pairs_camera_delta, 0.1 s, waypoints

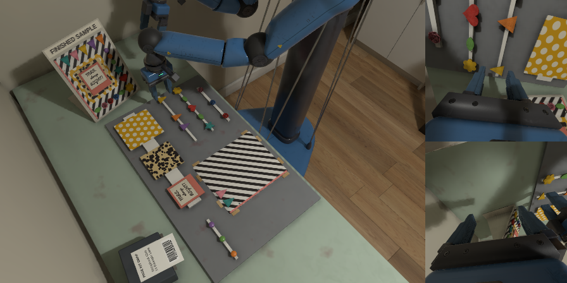R -222 -391 1125, -30 68 67, 59 68 -43, 94. L -180 -175 1100, 0 54 84, -80 51 -32, 47. Base. Camera 1692, 0 -54 -84

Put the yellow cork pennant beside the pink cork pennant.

R: position x=+0 y=+0 z=+0 | L: position x=+0 y=+3 z=+5 rotation rx=-0.2 ry=-0.2 rz=+0.1 | base forward=+0 left=+0 turn_left=+0.0
